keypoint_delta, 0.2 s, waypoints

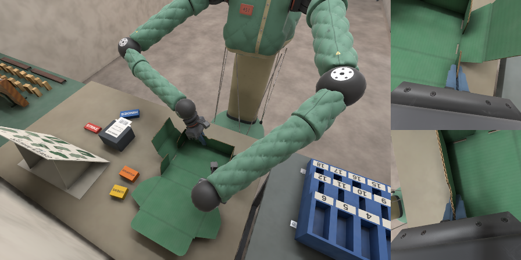R 18 754 541, 38 90 -19, -44 -1 -90, 3. L 63 724 300, 25 84 48, 90 -2 -43, 2. Base. Camera 781, -3 77 63, 100 3 0

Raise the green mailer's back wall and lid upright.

R500500499498500498502500506 L504487524491517471499518467 B500500500
